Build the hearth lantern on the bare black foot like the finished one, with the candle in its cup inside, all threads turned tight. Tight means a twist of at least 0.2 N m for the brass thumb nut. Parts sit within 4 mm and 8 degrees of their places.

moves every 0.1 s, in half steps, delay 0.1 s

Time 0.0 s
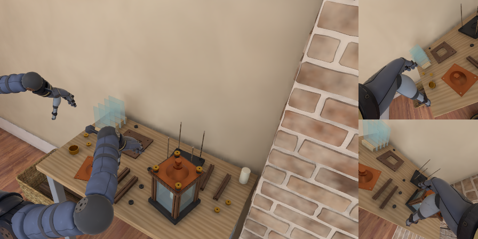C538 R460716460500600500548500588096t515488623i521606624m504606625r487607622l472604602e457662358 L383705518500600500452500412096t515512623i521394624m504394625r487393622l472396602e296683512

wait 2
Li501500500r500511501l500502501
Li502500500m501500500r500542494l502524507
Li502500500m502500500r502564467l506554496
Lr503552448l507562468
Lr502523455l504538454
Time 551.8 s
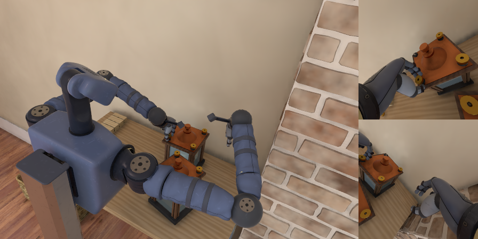C538 R563700480501600505518495598037t515521625i523572625m506573625r490540566l479539559e557677377 L502733518502600505463505407023t515473624i524435625m506434626r490460566l478461559e425675538

L497500500500516500500t500496500i500503500
L498500499500536500500t500494499i500502500m500504499e468490516
L497500500500560500500t502479493i498510497m500512496r500500498l501500498
L497500500500582500500t504466485i497518493m500518492r500500497
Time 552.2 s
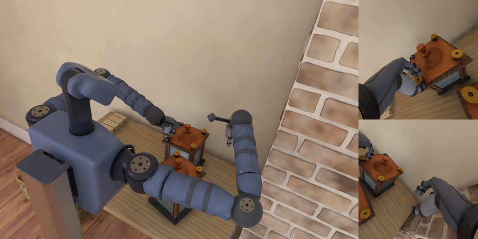C538 R563700480501600505518495598037t515521625i523572625m506573625r490540566l479539559e557677377 L502733518503600504440505420019t516470624i524437625m506435625r490460565l479460559e419673542

L496500502500594500500t503469486i497516493l501500497e413500533
L498498503498600499500t502471488i498516494m499517493r500500497
L499500502498592499500t501474490i498514496m499516494r500500497l500500498e439480515
L499498502500576497500t501476491i498513496m499514494l500500498e466452502
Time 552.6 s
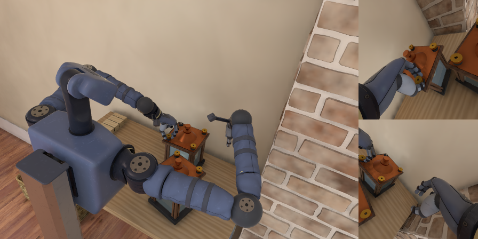C538 R563700480501600505518495598037t515521625i523572625m506573625r490540566l479539559e557677377 L501733518505600501402505479017t516469624i524438625m506436625r490460562l479460556e403672547

L500500503498564499500t500479492i498511496m500512495r500500497l500500498e485454497
L500500503500560500500t500485495i499508497m499510496l500499498
L502498504500558500500t499488496i499506498m499507497r500499497l500499498
L501498506498558499500t499489497i499505499m500507498l500499498
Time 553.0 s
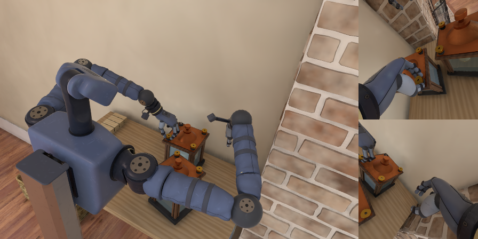C538 R563700479501600505518495598037t515521625i523572625m506573625r490540566l479539559e557677377 L501733518505600499402505520018t516470624i524438625m506437625r490460559l479460554e401667546

L502498504498560499500t499487497l500499498
L502500504500568500500t500484495i499507498m500508497r500499499
L502500504500580500500t499484495l500499499e547552490
L503500502500590500500t499486496r499499499
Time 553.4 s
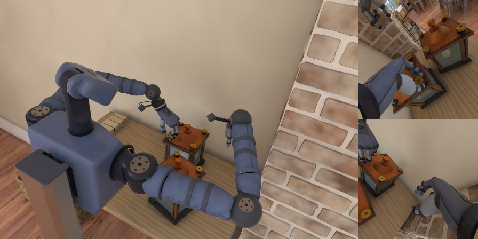C538 R563700480501600505518494598037t515521625i523572625m506573625r490540566l479539559e557677377 L501733518504600496428505569018t516470624i524438625m506436626r490459557l478458551e406681546

L505500504500596500500i499506498r499499499
L506500502500600500500t498487496m500507497e599516457
L504500501500600500500r500499499
L506500499500592500500
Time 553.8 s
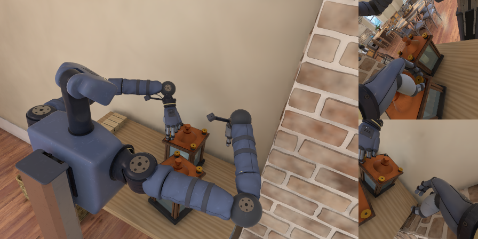C538 R563700480501600505518495598037t515521625i523572625m506573625r490540566l479539559e557677377 L501733518501600495492505600018t517470624i524437625m506436626r490458556l478458551e426685538

L506500499500576503500e587488440
L504498498500552503500
L504498498502524501500t497486496i498508498m499509497
hold
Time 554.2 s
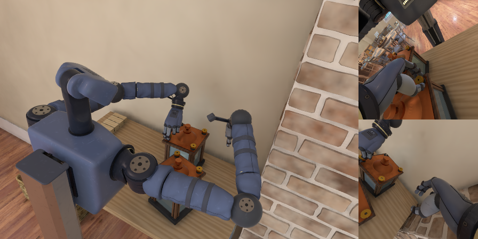C538 R563700480501600505518495598037t515521625i523572625m506573625r490540566l479539559e557677377 L502733519499600494531506595018t517470624i524437625m506436626r490457556l478458551e438684530

Lt497485495
hold
Lt499493498i499504499m500504498
Lt501500500i501500500m501500500
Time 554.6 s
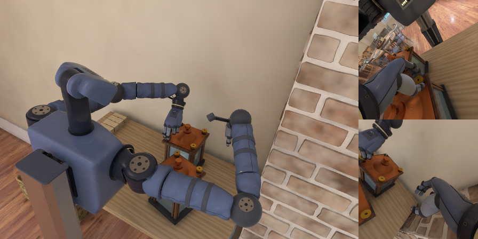C538 R563700480501600505518495598037t515521625i523572625m506573625r490540566l479539559e557677377 L501733519499600494531506595018t516470624i524437626m506436626r490457556l478458551e438684530

L504500498502486501500t500502500i500498500m500498500
L502500497502462501500t500503500i500497500m500497500
L500500500500438500500t499503500i499496500m499496500e433506547
L496500502500416500500t498505500i500494500m500494500r500501502l500501501
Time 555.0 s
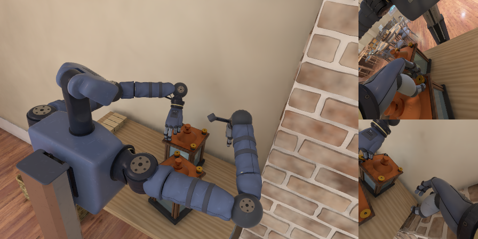C538 R564700479501600505519495598037t515521625i523572625m506573625r490540566l479539559e557677377 L502733518499600495513505599024t518473624i524434626m506434626r490457556l478458551e434685532

L494500501499404502500m500496500r500502506l501502505e394500556
L494498498500400500500t498503500r500501505l500501503
L497498498500400500500t499501500r500501503l501501505e405476537
L500500497498402499500r500500502l501501504
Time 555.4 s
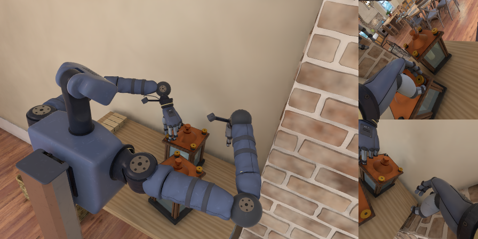C538 R563700480501600505518495598037t515521625i523572625m506573625r490540566l479539559e557677377 L502733518503600496437504578033t515477624i524429626m506429626r490459561l478460555e409682545

L500500497498412499500r500500502e443428513
L498498499501430498500r500500502l500501502
L498498499501440498500r500500502l500500502
L500500497498444499500r500500502l500500501
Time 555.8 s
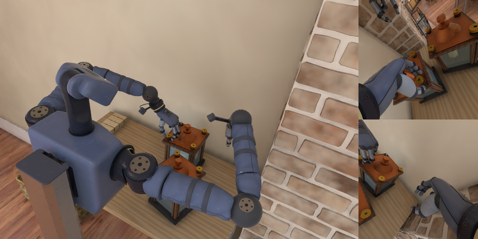C538 R563700480501600505518495598037t515521625i523572625m506573625r490540566l479539559e557677377 L501733518505600499405505532034t515477624i524429626m506429626r490459563l479461559e402667546

L500500497497444500500r500500502e506450489
L498500499499444502500r500500502e504492498
L498500499500444500500e506530505
L500500500500438500500e511558508
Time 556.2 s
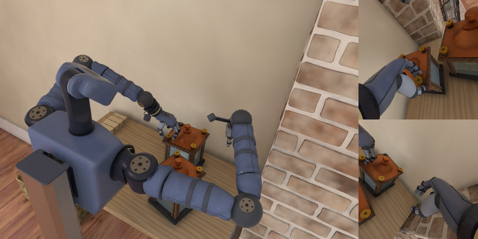C538 R563700480501600505518495598037t515521625i523572625m506573625r490540566l479539559e557677377 L501733518505600500401505491034t515477624i524429626m506429626r490460566l479461559e403664546

L503500500500422500500
L503500500500406500500
L504498498503400500500
L505498496502404501500
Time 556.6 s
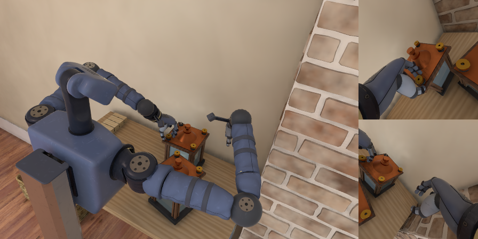C538 R563700480501600505518495598037t515521625i523572625m506573625r490540566l479539559e557677377 L501733518505600502421505440034t515477624i524429626m506429626r490459566l479461559e409670545

L502500497502420501500e575500466
L500502500502440501500
L499500502502468501500
hold
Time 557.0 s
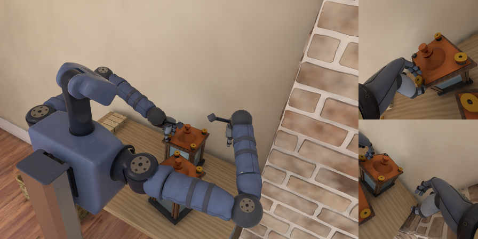C538 R563700480501600505518495598037t515521625i523572625m506573625r490540566l479539559e557677377 L502733518503600505463506407034t515477624i524429626m506429626r490459566l479461559e426671538

hold
hold
Lt500495500i499507499m500506499
L500500500500502500500
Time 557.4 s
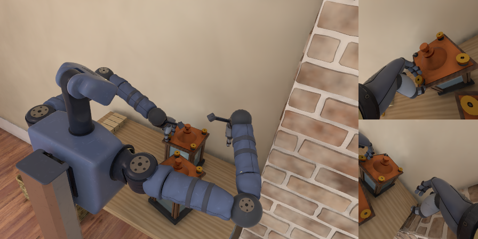C538 R563700480501600505518495598037t515521625i523572625m506573625r490540566l479539559e557677377 L502733518502600505463506407032t515477624i524430626m506430626r490459566l479461559e426671537

Li500506500m500506500
L497500500500506500500t500496500i500504500m500504500
L497500500500526500500t500496500m501500500
L498500499498548499500t500499500i500501500m500501500
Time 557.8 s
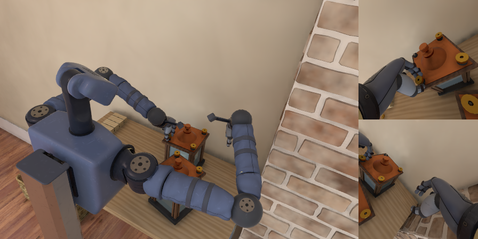C538 R563700480501600505518495598037t515521625i523572625m506573625r490540566l479539559e557677377 L502733518503600505455506411022t516472624i524436626m506435626r490459566l479461559e424671539

L497500500497572500500t501486496i499508498m500508497r500500499l500500499e432494532
L497500500499590502500t502472489i498515495m499516493r500500497l501500497
L497500500500596500500t503468486i497517493m499517492e419502529
L497500500498596499500t501474490i498514495m500514494r500500497e430496520
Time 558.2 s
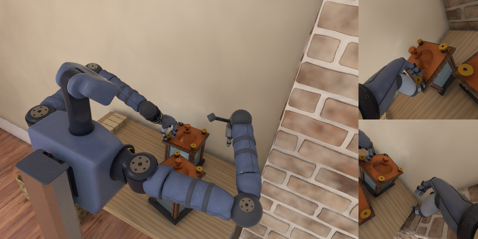C538 R563700480501600505518495598037t515521625i523572625m506573625r490540566l479539559e557677377 L501733518504600503416505446017t517469624i524438625m506436625r490460564l479461558e413670544

L499498502498584499500r500500497l501500498e450480510
L499498502500570497500t500477492l500500498
L500498500498564499500t499480493i497511497m500511496r500500497l500500498
L502498501500562500500t499483494i497509497m500510496r500500497l500500498
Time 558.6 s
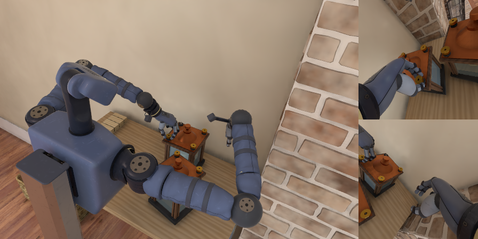C538 R563700480501600505519495598037t515521625i523572625m506573625r490540566l479539559e557677377 L501733518505600499400505508017t517469624i525438625m506436625r490460561l479461555e401668547

L502498501501562498500t499485496i498508498m500509497l500499498
L502498501500562497500t498487496i499507498m500507498r500499497l500499498e504576505
L502498501500570500500t498488497l500499498e521602498
L500500503500584500500t498488497i499505499m500506498
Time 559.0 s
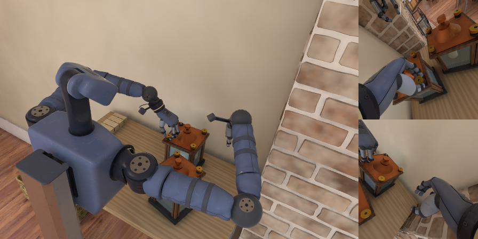C538 R563700480501600505518495598037t515521625i523572625m506573625r490540566l479539559e557677377 L501733518505600497412505547018t516471624i524438625m506437626r490459558l479460553e401677548

L502500501500594500500t498490498i499504499m500505498r499499499l500499499
L503500502500600500500t498491498
L504500501500602500500t498492497r500499499l500499499
L503500500502602501500t498494498i499504498m500504498r500499500e609484446
